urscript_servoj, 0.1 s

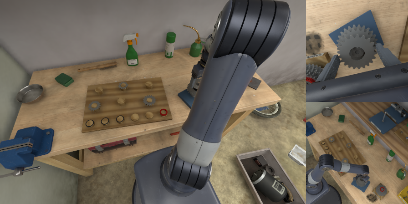R joints 36 30 89 0 60 -40, 416 -255 125, 1 0 -100, -8 100 0, 83. Torso joints 534. Camera 10 131 668, 55 -17 -82, -30 -95 0
servoj([0.6245, 0.5282, 1.5524, 0.0049, 1.0556, -0.7038])
rq_move(62)
set_torso([0.534])

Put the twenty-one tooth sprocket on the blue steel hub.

servoj([0.6207, 0.5265, 1.5567, 0.0053, 1.0530, -0.7000])
rq_move(85)
